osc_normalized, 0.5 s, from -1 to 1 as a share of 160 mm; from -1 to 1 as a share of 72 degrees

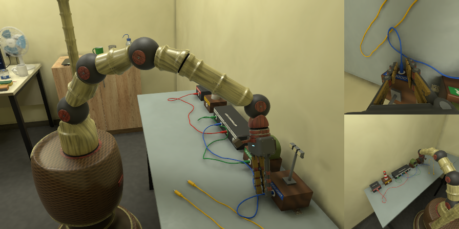R 797 -221 842, 15 -41 -90, -28 85 -44, 26. Base. Camera 585 -881 1452, -13 88 -46, 99 14 -1

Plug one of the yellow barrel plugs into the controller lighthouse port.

[-0.267, 0.051, 0.216, 0.039, -0.011, 0.228, 0.34, 0.000, 0.000, 0.000]
